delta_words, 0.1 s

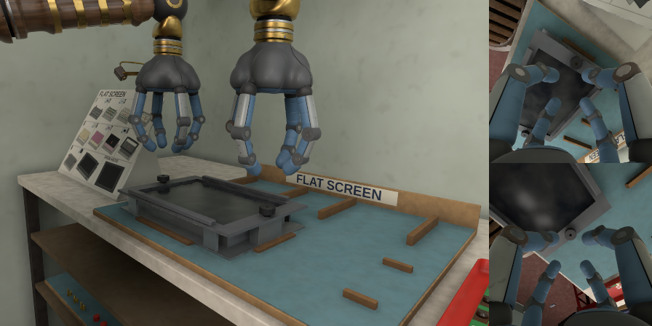R 42 97 544, 0 100 0, 78 0 -63, 55, tips 0 -37 179, 38 0 179, 0 37 179, -37 0 179. L -161 96 739, 0 100 0, -57 0 82, 56, tips 0 38 179, 38 0 179, 0 -38 178, -37 -1 179. Camera 1026, 0 18 98, 100 -2 0

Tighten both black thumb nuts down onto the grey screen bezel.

done
